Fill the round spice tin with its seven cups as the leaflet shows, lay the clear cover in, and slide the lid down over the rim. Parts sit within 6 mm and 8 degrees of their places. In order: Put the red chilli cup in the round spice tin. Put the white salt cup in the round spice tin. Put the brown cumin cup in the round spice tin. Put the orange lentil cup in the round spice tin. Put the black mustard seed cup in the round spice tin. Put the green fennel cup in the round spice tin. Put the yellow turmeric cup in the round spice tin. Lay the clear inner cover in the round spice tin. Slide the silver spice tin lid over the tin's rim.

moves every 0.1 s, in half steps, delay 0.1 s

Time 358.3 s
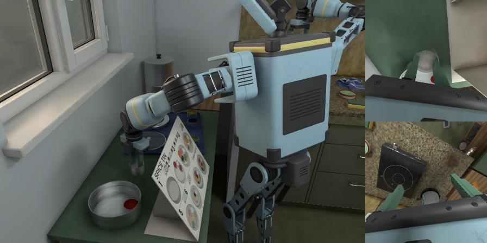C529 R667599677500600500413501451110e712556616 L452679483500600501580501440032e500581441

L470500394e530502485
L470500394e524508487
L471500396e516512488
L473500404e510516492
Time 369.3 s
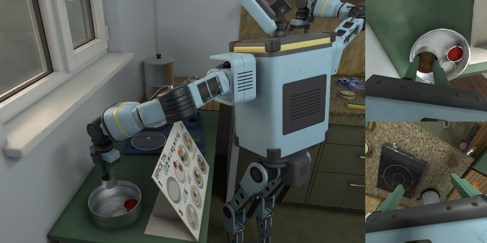C529 R667599677500600500413501451110e712556616 L428679463500600500580500440032e495591443

L489502414e509510494
L491506432
L493510450
L494508475
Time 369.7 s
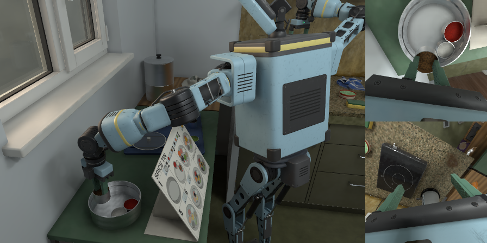C529 R667599677500600501413501451110e712556616 L426680446500600500580500440032e497593441

hold
L500500500
hold
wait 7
L500518500
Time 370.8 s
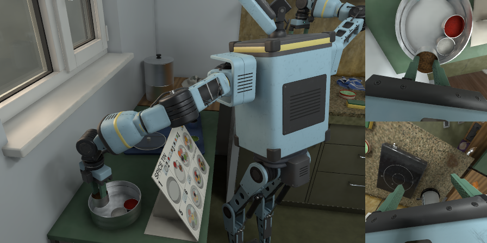C529 R667599677501600500413501451110e712556616 L425680444500600499580500440032e496594442

L500538500
L500546502
L500544500
L502542498
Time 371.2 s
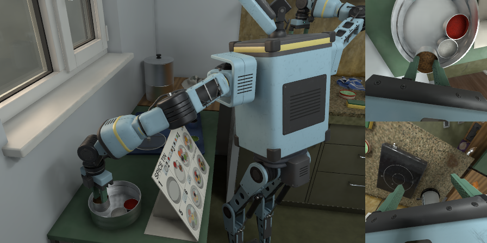C529 R667599677501600500413501451110e712556616 L425687444500600499580500440032e494596443

L501542496
L501538496
L501530496
L501524496e498520502
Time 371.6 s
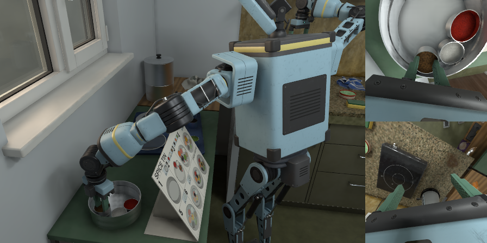C529 R667599677501600500413501451110e712556616 L425696443500600499580500440032e492600445

L502518498
L502510500
L500504500
L498500500502500500500
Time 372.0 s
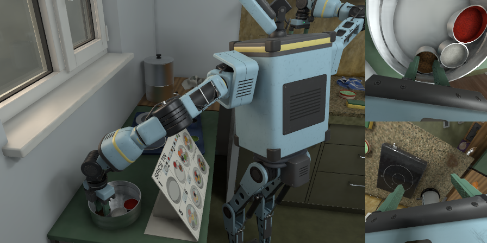C529 R667599677500600500413501451110e712556616 L426700442500600499580500440032e491603445

hold
L500500500500500500500
hold
hold
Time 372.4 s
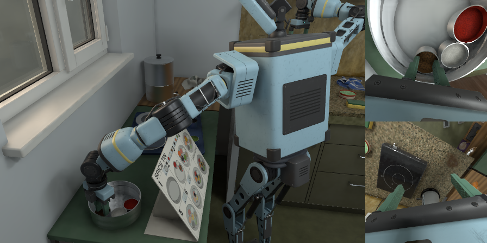C529 R667599677501600500413501451110e712556616 L425700443500600500580500440032e491604446

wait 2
L500500500500500500490
L500498500500500500490
L500496500
L500492502
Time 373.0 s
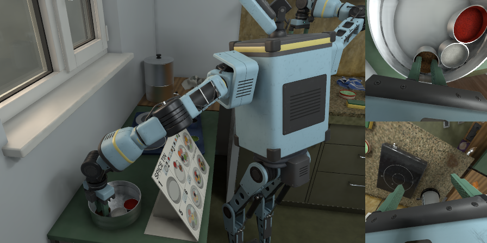C529 R667599677501600500413501451110e712556616 L425700443500600500580500440022e491603445

L500472502
L501450506
L505444534
L511450567
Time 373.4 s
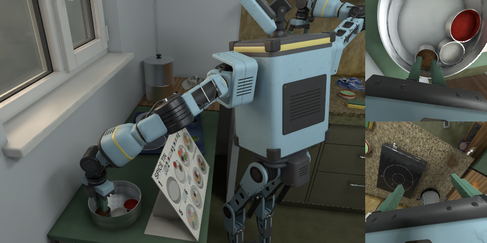C529 R667599677501600500413501451110e712556616 L426694443500600500580500440022e493600444

L514470593e503474497
L517492603e493488506
L516500609e484494512
L518500609
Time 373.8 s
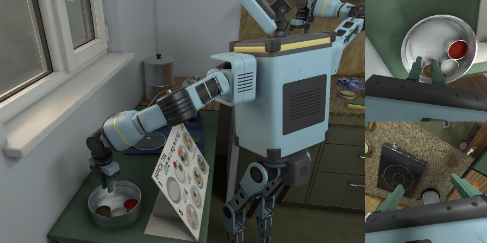C529 R667599677501600500413501451110e712556616 L429687461500600500580500440022e494593443

L518500609
L518502609
L522500608e471506525
L526500607e469510527
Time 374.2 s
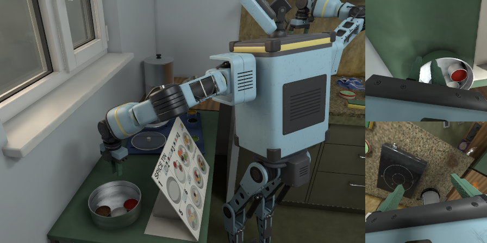C529 R667599677501600500413501451110e712556616 L432687485500600500580500440022e488592448

L532500606e465508534
L537500602e465508536
L541500602e465512538
L545500601500500500500e464512543
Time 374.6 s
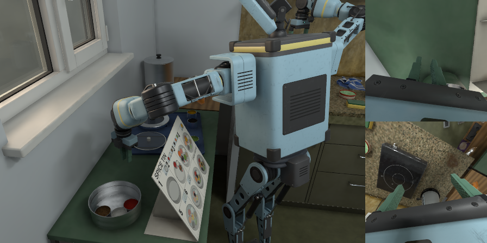C529 R667599677501600500413501451110e712556616 L439687508500600500580500440022e481594455

L552502595
L555502592
L559498591
L565500588
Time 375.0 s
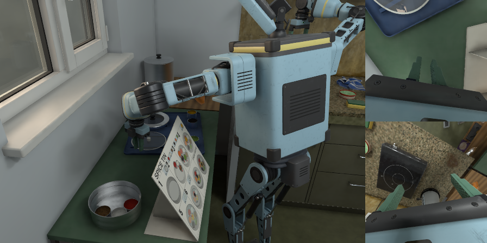C529 R667599677501600500413501451110e712556616 L450687529500600500580500440022e473596464

L570500585
L573500582
L575500580
L577502577e472512584
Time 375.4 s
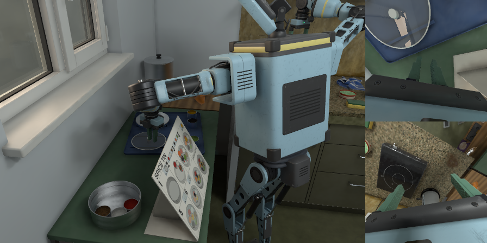C529 R667599677501600500413501451110e712556616 L465687548500600500580500440022e466599478

L576500577e475512590
L573498578
L571502570
L563502564500500500500
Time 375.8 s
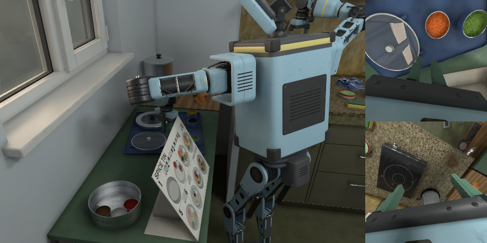C529 R667599677501600500413501451110e712556616 L482687565500600500580500440022e460603497

L550508548
L534512535
L519508520
hold
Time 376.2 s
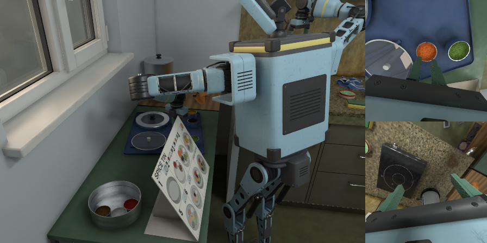C529 R667599677501600500413501451110e712556616 L493689576500600500580500440022e459606512

hold
hold
hold
L498520498500500500494
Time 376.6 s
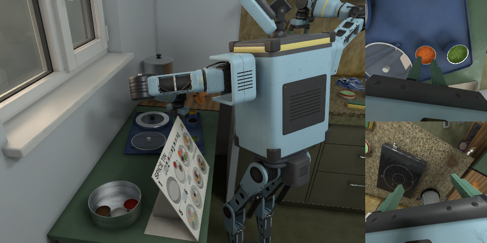C529 R667599677501600501413501451110e712556616 L494689577500600500580500440022e459607513

L496538499
L498542498
L500534500
L498528500
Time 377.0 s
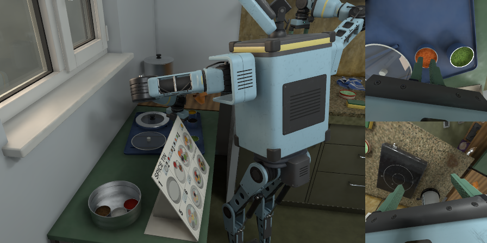C529 R667599677501600500413501451110e712556616 L493695577500600500580500440016e459609514

L500522500
L500514500
hold
hold
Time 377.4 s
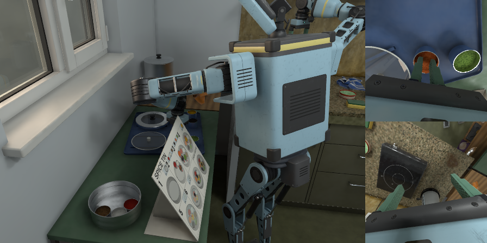C529 R667599677501600500413501451110e712556616 L493700577500600500580500440016e460611515

hold
L502500500500500500526
L502500500500502500500
hold
L500498498500502500500
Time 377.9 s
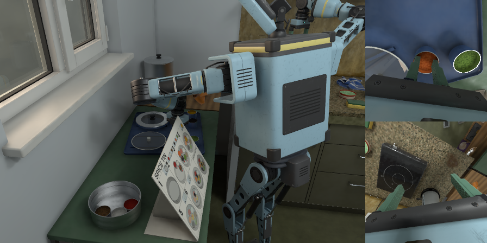C529 R667599677501600500413501451110e712556616 L493700577500600500580500440029e460611515

L500498498500502500500
L500494500500502500500e498490502
L500474500
L498448500
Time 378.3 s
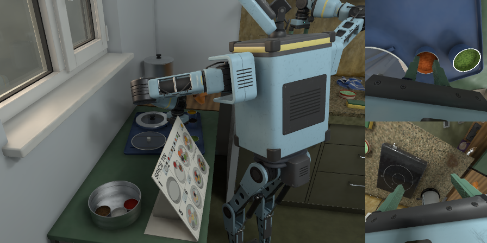C529 R667599677501600500413501451110e712556616 L493700577500600500579500438031e460611515

L491424488
L480412474500502500500
L462428449500504500500
L447456428500506500500
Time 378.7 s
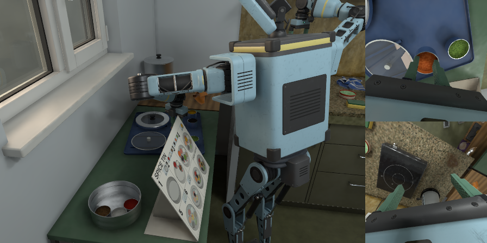C529 R667599677500600500413501451110e712556616 L491685574500600500578500438032e459604508

L436480416500506500500
L433494412500506500500
L434500412498506498500
L434500412498508500500
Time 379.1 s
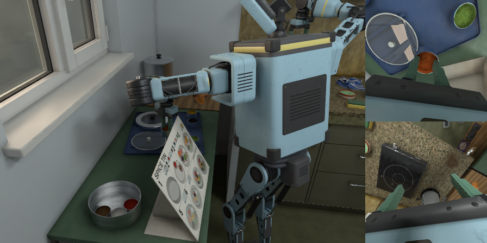C529 R667599677500600500413501451110e712556616 L478679557500600501575501434032e463600484

L434500412500508500500
L435500410500508500500e546490420
L437500409500508500500e548492428
L439500409500508500500e547492436
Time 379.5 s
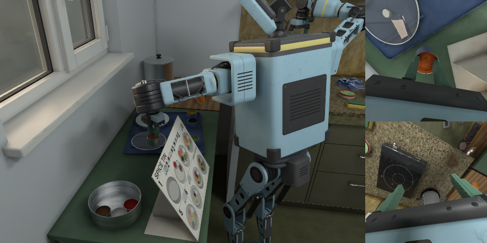C529 R667599677500600500413501451110e712556616 L464679538500600500571500430032e472596465

L440500407500508500500e547488443
L444500406500510500500e545492451
L448498403498510502500e545492455
L455500399498508500500e546492457
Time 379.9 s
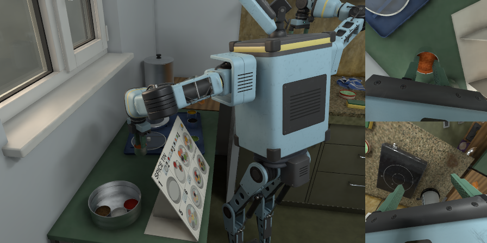C529 R667599677500600500413501451110e712556616 L451679517500600501567500425032e483594453

L465498397500508500500
L473498395500508500500
L486500392500506500500e549490464
L497500392500506500500e555494463
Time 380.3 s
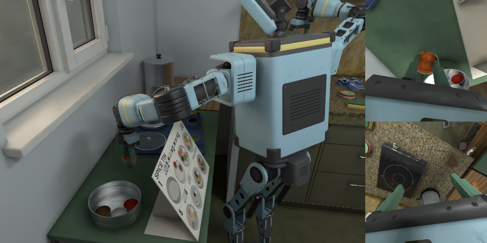C529 R667599677500600501413501451110e712556616 L443679495500600500562500422032e493592444

L502500399e552494468
L505500411498504500500e544494476
L505506429
L503512450
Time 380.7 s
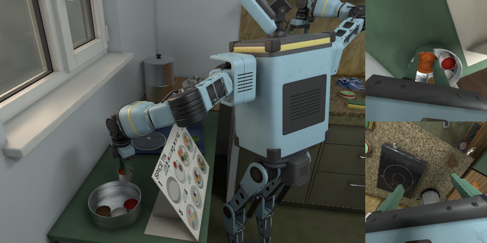C529 R667599677500600501413501451110e712556616 L443679473500600500559500419032e504591437

L502508473500500500500
hold
hold
hold
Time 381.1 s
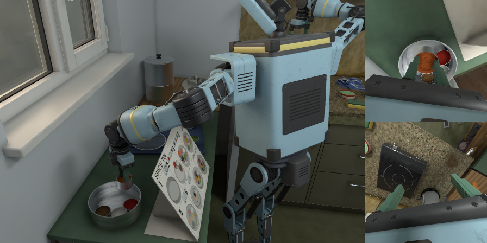C529 R667599677500600500413501451110e712556616 L443681466500600500559500419032e506591436

hold
hold
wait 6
L500518500
L500538502
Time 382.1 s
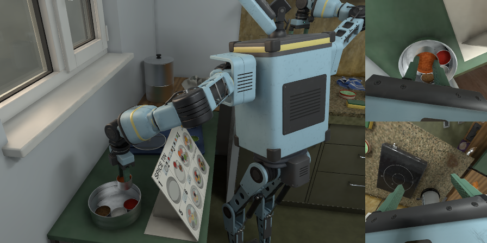C529 R667599677501600500413501451110e712556616 L443681466500600500559500419032e506591436

L500546502e487518505
L500544500e489520505
L502542500e491516504
L506540501
